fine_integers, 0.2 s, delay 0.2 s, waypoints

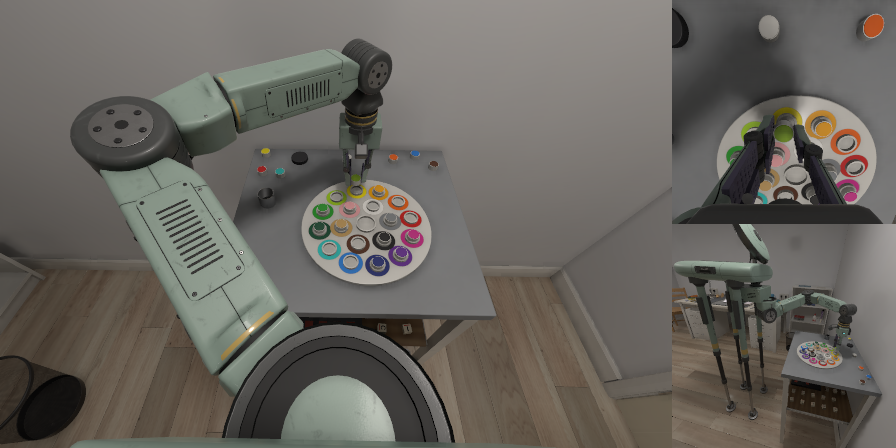R 725 -39 866, 1 0 -100, -1 -100 0, 24. Base. Head 1 53. Camera 230 1 1324, 60 1 -80, 2 -100 0
72492,-3922,86637,-31400,93,-119,2373,0,0,0,165,9252

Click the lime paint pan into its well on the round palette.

69816,634,86037,-31388,-43,83,0,15,-37,0,143,9243
